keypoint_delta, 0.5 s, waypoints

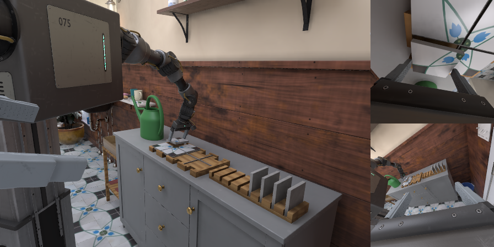R -138 70 221, 57 34 75, 71 26 -66, 110. L -42 440 1392, -27 92 28, -79 -5 -61, 99. Base. Camera 505, 0 24 97, 100 -2 0

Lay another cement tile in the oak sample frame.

R500500499 L500507500508500507492499495
